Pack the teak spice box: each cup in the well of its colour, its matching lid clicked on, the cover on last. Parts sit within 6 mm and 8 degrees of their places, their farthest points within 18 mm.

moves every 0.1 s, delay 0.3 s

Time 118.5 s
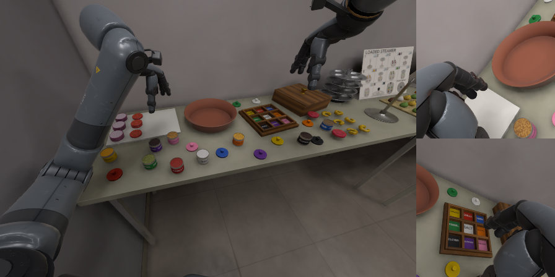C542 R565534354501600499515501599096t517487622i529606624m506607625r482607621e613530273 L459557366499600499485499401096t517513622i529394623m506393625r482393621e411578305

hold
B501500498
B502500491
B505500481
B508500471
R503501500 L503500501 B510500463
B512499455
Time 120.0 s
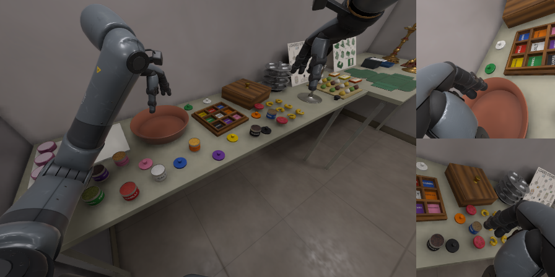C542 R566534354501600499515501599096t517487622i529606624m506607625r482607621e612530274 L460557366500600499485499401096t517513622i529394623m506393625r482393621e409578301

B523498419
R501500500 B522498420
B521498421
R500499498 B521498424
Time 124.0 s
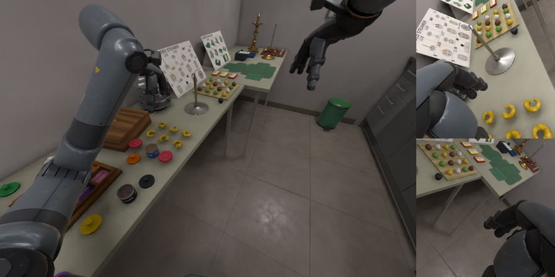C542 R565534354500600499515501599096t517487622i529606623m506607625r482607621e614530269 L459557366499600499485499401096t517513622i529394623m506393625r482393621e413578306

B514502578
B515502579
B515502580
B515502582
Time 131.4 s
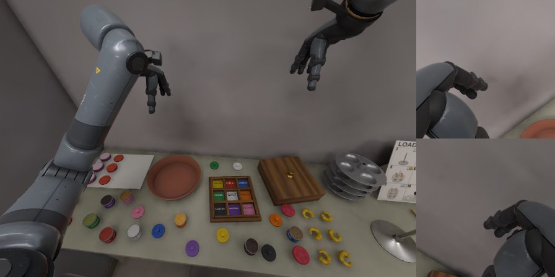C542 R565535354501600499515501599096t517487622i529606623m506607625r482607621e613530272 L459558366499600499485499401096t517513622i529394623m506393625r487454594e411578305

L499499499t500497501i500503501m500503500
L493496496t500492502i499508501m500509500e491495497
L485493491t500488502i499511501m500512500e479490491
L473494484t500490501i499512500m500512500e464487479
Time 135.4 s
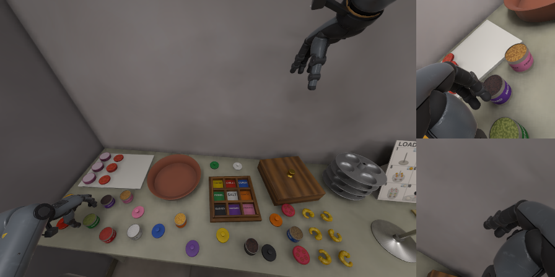C542 R565534354501600499515501599096t517487622i529606623m506607625r482607621e613530273 L374658313500600499485499401062t517492624i527414625m506414625r487460567e408605211

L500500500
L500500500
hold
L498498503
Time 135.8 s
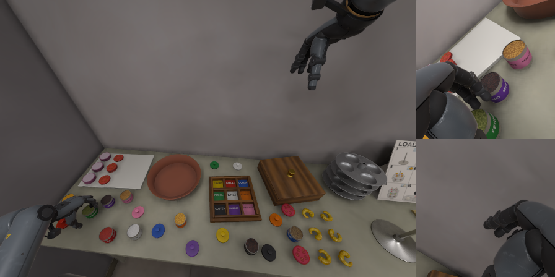C542 R565534354501600499515501599096t517487622i529606623m506607625r482607621e613530273 L374660313499600500485499401062t517492624i527414625m506414625r487460567e408606211

L494497507
L488498514
L483500521
L483503522500500499500
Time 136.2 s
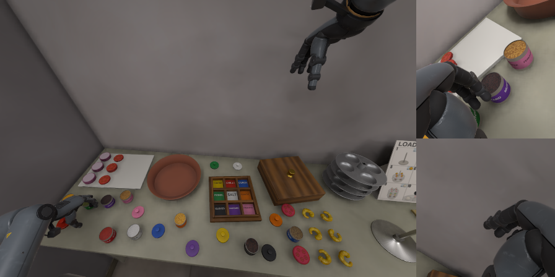C542 R565534354501600499515501599096t517487622i529606623m506607625r482607621e613530273 L373660314499600500485500401062t517492624i527414625m506414625r487460567e408606212

L487506516
L492505509
hold
hold
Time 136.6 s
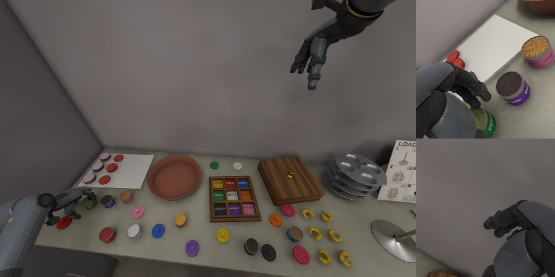C542 R565534354501600499515501599096t517487622i529606623m506607625r482607621e613530272 L367660322500600499485499401062t517492624i527414625m506414625r487460567e403606220

hold
L499500501
L496498506
L492497512
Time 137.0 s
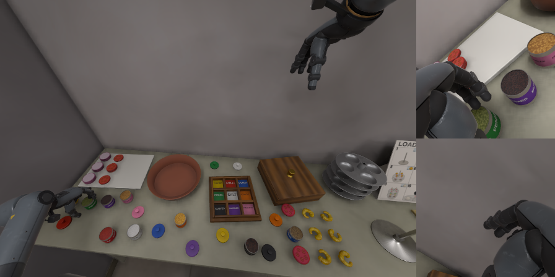C542 R565534354501600499515501599096t517487622i529606623m506607625r482607621e613530273 L365661324500600499485500401062t517492624i527414625m506414625r487460567e401607223

L487499518
L485504520t500497500i500502500m500503500
L491511514m500502499
L497516505t500488499i500506500m500506499r500500498
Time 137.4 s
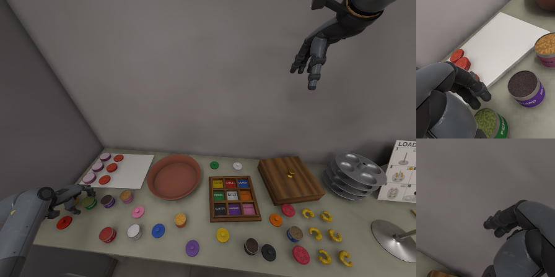C542 R565534354501600499515500599096t517487622i529606623m506607625r482607621e613530273 L363660327500600499485499401062t517492624i527414625m506414625r487460567e400606226

L500517500t500499500i500501500m500501500r500500501
L501514499t500492500i500505500m500505500r500500499
L501509499t500492499i500506499m500506499r500500497
L500505500t500490499m500507499r500500497
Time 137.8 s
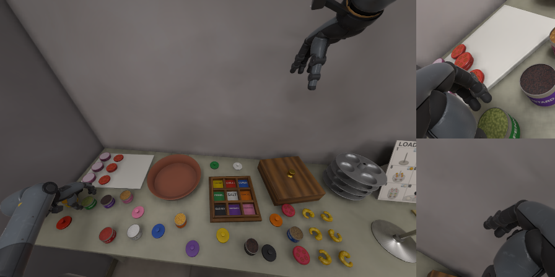C542 R565534354501600499515501599096t517487622i529606623m506607625r482607621e613530272 L359666332500600499485499401051t517486623i527418625m506418624r487460566e398607233

Lt501490498i500506499m500507499r500500497
Lt501489498i500506500m500507499r500499498
Lt501487498i500507500m500507499r500499498
Lt501486498m500508499r500499498
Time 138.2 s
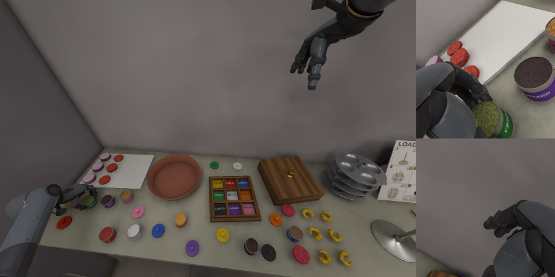C542 R565534354501600499515500599096t517487622i529606623m506607625r482607621e613530273 L359669332500600499485499401043t517482623i526423624m506423624r487460563e399607234

L500500500t501484497i499508499m500509498
L500492500t501483497m500509498r500500498
L503482500
L509471501t502481497i499509499m500510498
L517467500t502480496m500511498r500499499
L527469501t502479495i499510498m500511497
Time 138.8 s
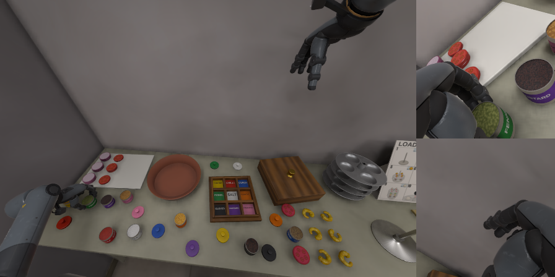C542 R565534354501600499515501599096t517487622i529606623m506607625r482607621e613530272 L360667332500600499485499401042t517482623i526424625m506423624r487459560e399607234

L535475502e509504490
L543482502t502477495i499511498m500512497r500500499
L548487503t502476494m500513496
R500500500 L551491503
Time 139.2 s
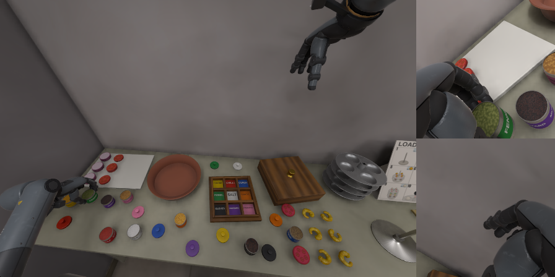C542 R565534354501600499515501599096t517487622i529606623m506607625r482607621e613530273 L369654333500600500485500401041t517481623i526424625m506423625r487458559e399606229

L553494503t503474493i499512498r500499499
L553498503
L553499503
L553499504
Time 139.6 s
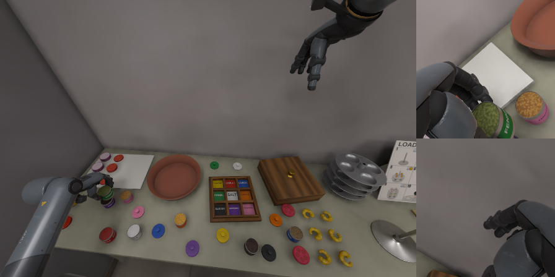C542 R565534354501600499515501599096t517487622i529606623m506607625r482607621e613530273 L390649334500600500485499401041t517481623i526424624m506424624r487458558e405610225

L553500504500501500500e521512503
L553500503
L553500503
L553500503
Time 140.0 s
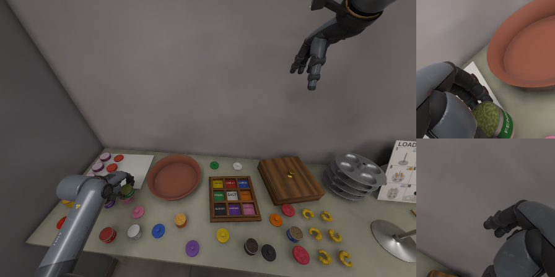C542 R565534354501600499515501599096t517487622i529606623m506607625r482607621e613530273 L413649335500600499485499401041t517481623i526424625m506423624r486457557e412614224

L554499503
L553500503
L553500503
L553500503e509505514
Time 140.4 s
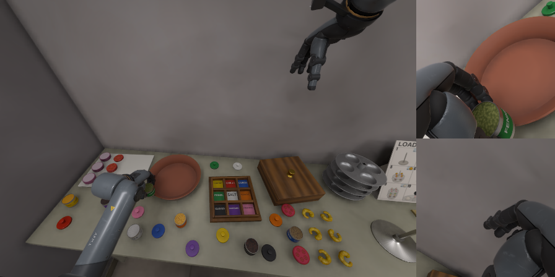C542 R565534354501600499515501599096t517487622i529606623m506607625r482607621e613530273 L437649336499600499484499401041t517481623i526424625m506423624r486457557e421618226

L554499503e507504517
L553500503e507504520
L553500503e508504523
L553500503e506503527
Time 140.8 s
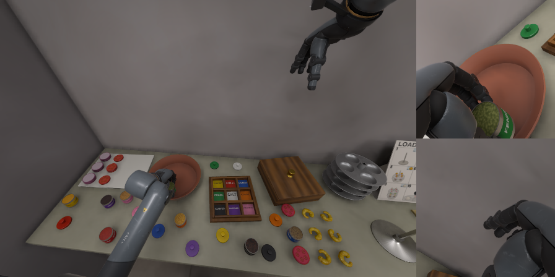C542 R565534354501600499515501599096t517487622i529606623m506607625r482607621e613530273 L460649338499600499484499401041t517481623i526424625m506423624r486457557e428622231

L554500503500501499500e507502530
L553501503e507500533
L553502503e508499536
L549504503e510497536
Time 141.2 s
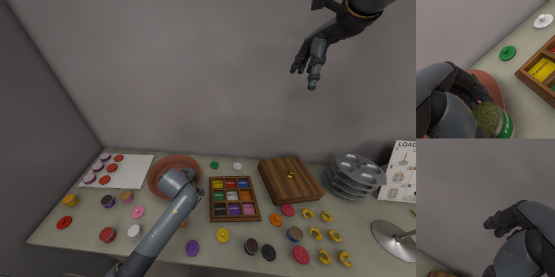C542 R565534354501600499515501599096t517487622i529606623m506607625r482607621e613530273 L484649339499600499484499401041t517481623i526424625m506423624r486457557e432623241

L544506502e509495534
L533509501e508496523
L520510501
L509506500
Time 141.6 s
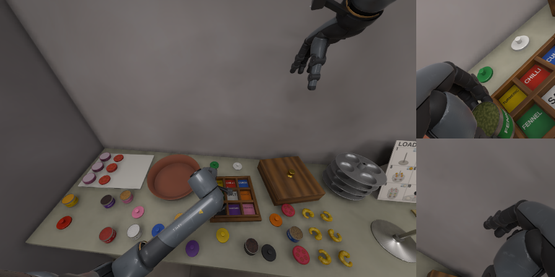C542 R565534354501600499515501599096t517487622i529606623m506607625r482607621e613530273 L506651340499600499483499401041t517481623i526424625m506423624r486457557e436623256

L502502500
hold
hold
L499509499
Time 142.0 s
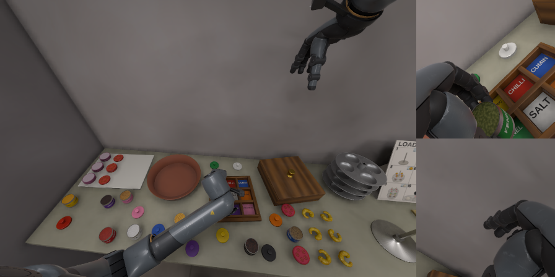C542 R565534354501600499515501599096t517487622i529606623m506607625r482607621e613530273 L513654340499600499483499401041t517481623i526424625m506423624r486457557e439622263

L499518498
L499522497
L499521498
L499517500
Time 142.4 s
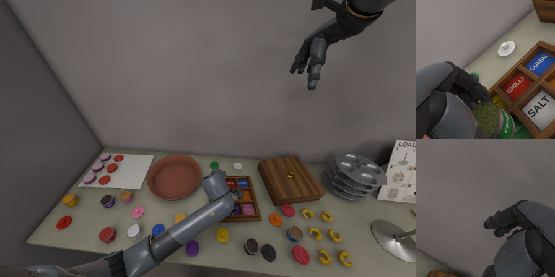C542 R565534354501600499515501599096t517487622i529606623m506607625r482607621e613530273 L513657340500600499483499401041t517481623i526424625m506423624r486457557e439622262

L500513500t502481496i499509498m500511497
L501508500t501494499i500503499m500504499
L500505500500500501500t500501500i500499500m500499500
Lt500501500i500499500
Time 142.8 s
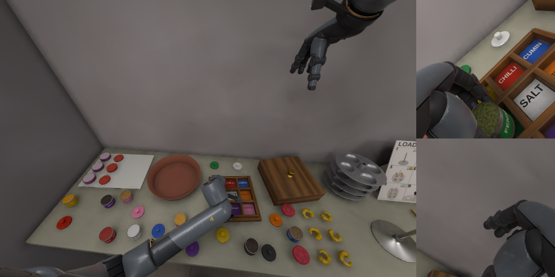C542 R565534354501600499515501599096t517487622i529606623m506607625r482607621e613530273 L513665340500600499483499401041t517481623i526424625m506423624r486457557e438622260

Lt500501500i500498500m500498500
Lt500501500i500498500m500498500
Lt500506500i501495500m500494500r500501501
L500500500m500495500r500501505
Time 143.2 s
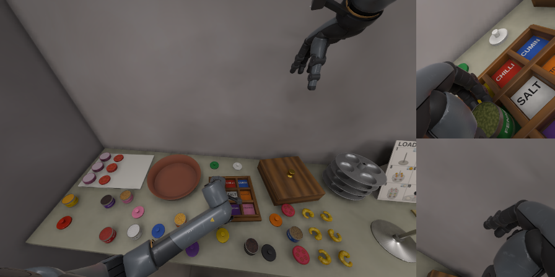C542 R565534354501600499515501599096t517487622i529606623m506607625r482607621e613530273 L513667340499600499483499401045t517483623i526422624m506422624r486457557e438622260

Lt500504500i500498500m500498500r500502507
L500498500m500501500r500502507
L500490500
L499481500r500500503
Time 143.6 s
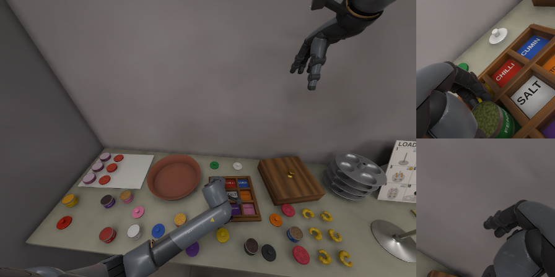C542 R565534354501600499515501599096t517487622i529606623m506607625r482607621e613530273 L513667340499600499483499401055t517488623i527417624m506417624r487458560e438622260

L496475499500499500500e497499503
L492474496500498500500t500503500i500498500m500497500r500500501
L480480491500495500500t500504500i500497500m500496500
L467488485500491500500t500503500i500497500
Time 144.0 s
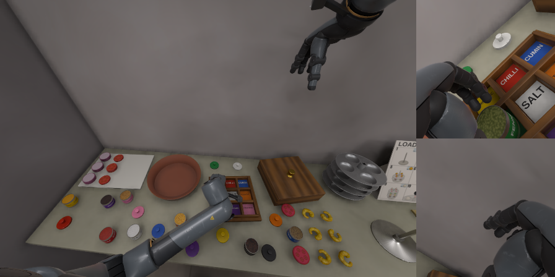C542 R565534354501600499515501599096t517487622i529606623m506607625r482607621e613530273 L513661340499600499483499401055t517489623i527418624m506418624r487460566e438622260

L456494481500488500500
L451497478500486501500
L449499477499486501500e474496465
L448500478499486500500e473492464
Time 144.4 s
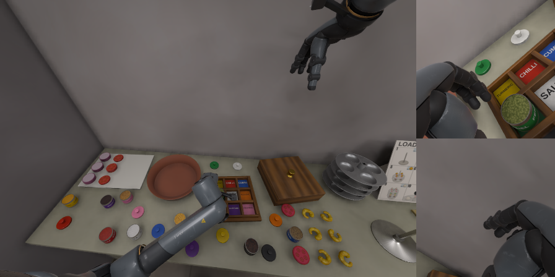C542 R565534354500600499515501599096t517487622i529606623m506607625r482607621e613530272 L502654335499600500493500400061t517492623i527415624m506414624r487460567e434623256

L449501478500486500500e476490462
L449501477500485501500e478488461
L449500477500485501500
L448500478500486501500
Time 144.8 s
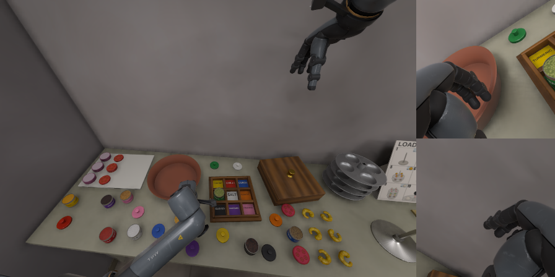C542 R565534354500600499515501599096t517487622i529606623m506607625r482607621e613530273 L480653325500600499514499401061t517492623i527415624m506414624r487460567e423621240

L448501478500486501500
L449501478500486501500
L450503477500486500500e488476465
L451505478500486500500e490475467
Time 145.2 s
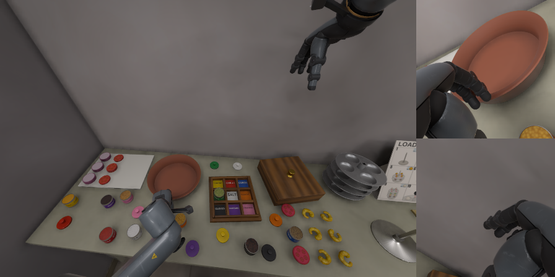C542 R565534354500600499515501599096t517487622i529606623m506607625r482607621e613530273 L457653316499600499535499406061t517492623i527415624m506414624r487460567e414614223

L453508479500486501500e495476470
L458512481500488501500
L470515487500492501500
L483516493500495500500
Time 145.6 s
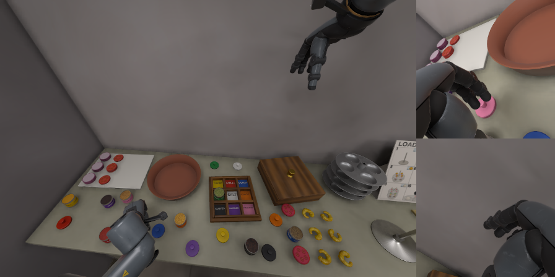C542 R565534354500600499515501599096t517487622i529606623m506607625r482607621e613530273 L436655306500600499554499416061t517492623i527415624m506414624r487460567e408604207

L493510497
L498504499
hold
hold
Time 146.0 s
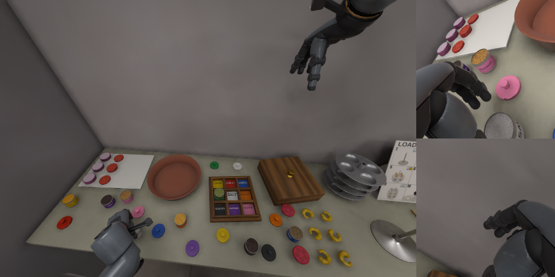C542 R565534354501600499515501599096t517487622i529606623m506607625r482607621e613530273 L424661301500600499563499422061t517492623i527415624m506414624r487460567e408598199

L502508500t500497500i500503500m500503500
L502516500t500495500m500502500
L501517500t500487499i500506500m500506499r500500498
L501515500t500496500i500504500m500504500r500501500
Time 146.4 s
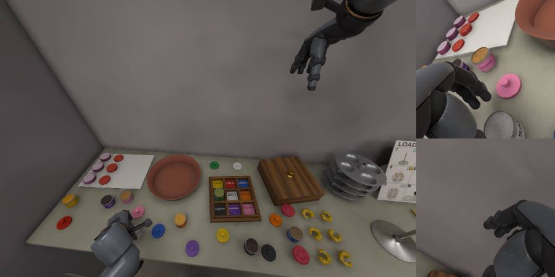C542 R565534354501600499515501599096t517487622i529606623m506607625r482607621e613530273 L424662301500600499563499422061t517492623i527415624m506414624r487460567e409598199

L501510500t500496500i499505500m500508500r500500501
L500505500t500503500i500505500m500504500r500500501
Li500505500m500505500
Li500504500m500499500
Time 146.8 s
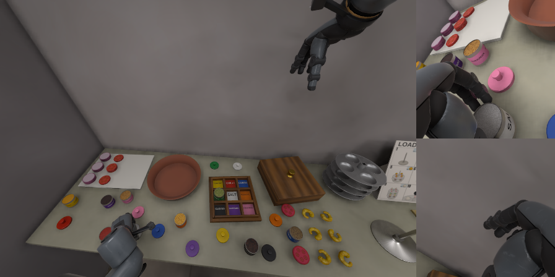C542 R565534354501600499515501599096t517487622i529606623m506607625r482607621e613530272 L425669301500600499563499422047t517484623i527420624m506420624r487460566e410600199

Lt500498500i500501500m500501500
Lt501487499i500504499m500504499r500500498
Lt502477497i499509499m500510498r500500497
Lt502474495i499512498m500511497r500500497
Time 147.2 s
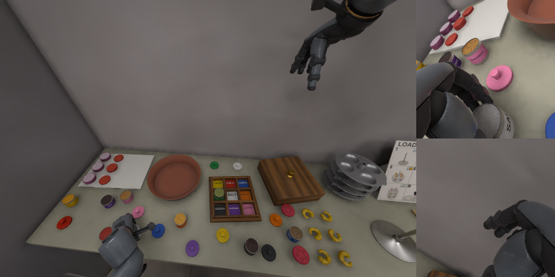C542 R565534354501600499515501599096t517487622i529606623m506607625r482607621e613530273 L425669301500600499563499422046t517486623i526425624m506423624r487460567e410600200

L500499500i499513498m500511497r500500497
L501491500t502475494i499515497m500514496r500500497e495498501
L504481502500501500500r500500497
L510474504500504500500r500500497
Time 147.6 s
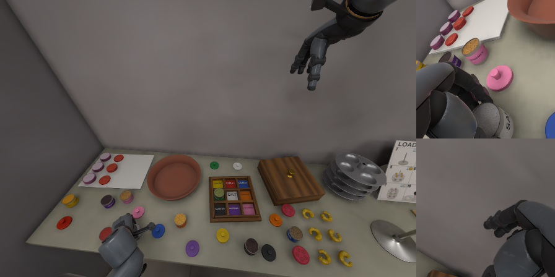C542 R565534354501600499515501599096t517487622i529606623m506607625r482607621e613530273 L425669301500600499563499422041t517482623i526425625m506424624r487460564e410600200

L518471507500507500500
L529473511500510500500t503474494r500499497
L538478515500513500500
L545484518500516500500e496517530
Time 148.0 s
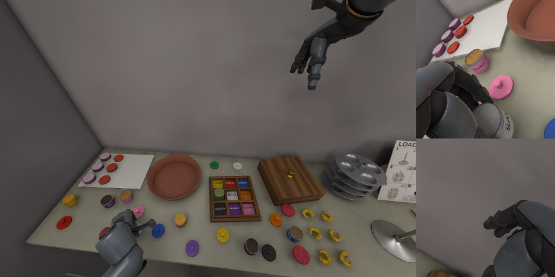C542 R565534354501600499515501599096t517487622i529606623m506607625r482607621e613530273 L428661302500600499560499420040t516482624i526426625m506425624r487460560e409599200

L549490519500518500500m500513497r500499499
L550494519500519500500
L551497519499518500500
L551499519499518500500
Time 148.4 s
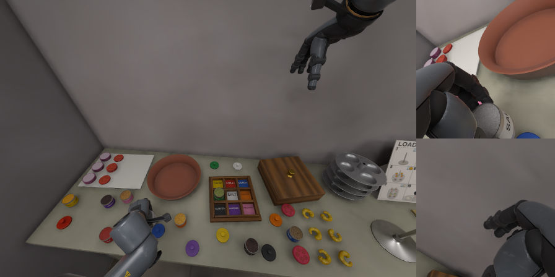C542 R565534354501600499515501599096t517487622i529606623m506607625r482607621e613530273 L445652309499600499542500409040t516482624i526426625m506425624r487459558e407604208

L551499519500518499500
L551499519500518499500e512514540
L551500519500519499500
L551500519500519499500
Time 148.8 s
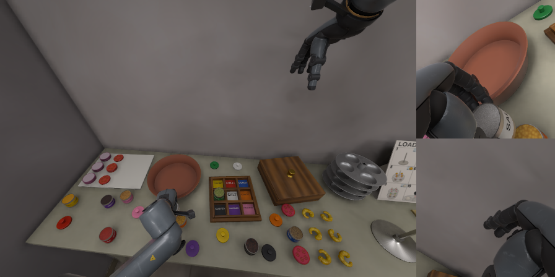C542 R565534354501600499515500599096t517487622i529606623m506607625r482607621e613530273 L467651317498600499515499401040t516482624i526426625m506425625r487458557e411614225

L551500519500518499500
L551500519500518499500
L550500519500518499500
L551500519500518499500
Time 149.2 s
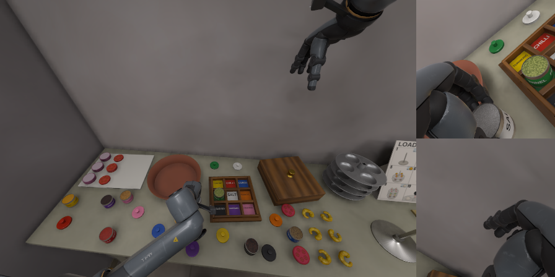C542 R565534354501600499515501599096t517487622i529606623m506607625r482607621e613530272 L490652325498600499487499401040t516482624i526426625m506425625r487458557e418619243

L551500519500518499500e523497540
L547500518500517499500
L543501517500516499500
L532505512500512499500
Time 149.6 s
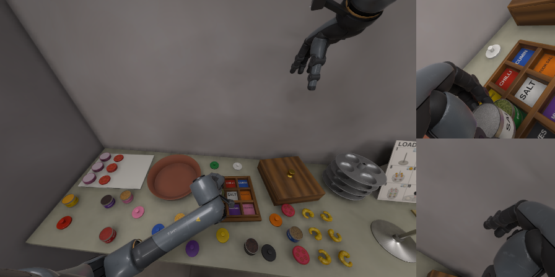C542 R565534354501600499515500599096t517487622i529606623m506607625r482607621e613530273 L512652334498600499461498408040t516482624i526426625m506425625r487458557e429621260

L521507508500508499500
L510505503
hold
hold
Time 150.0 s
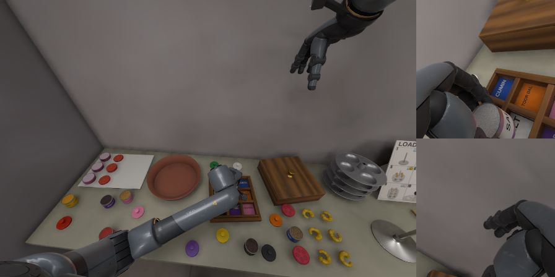C542 R565534354501600499515501599096t517487622i529606623m506607625r482607621e613530272 L528653340498600499443498418040t516482624i526426625m506425625r487458557e438618273

L499500500
L500502501
L500509501
L499517500
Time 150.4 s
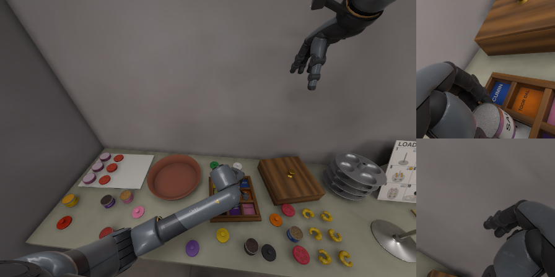C542 R565534354501600499515501599096t517487622i529606623m506607625r482607621e613530273 L530654340499600499441499419040t516482624i526426625m506425625r487458557e440618275

L499521500
L499521500
L500517500
L500513499t502481496i499510498m500509497r500499499
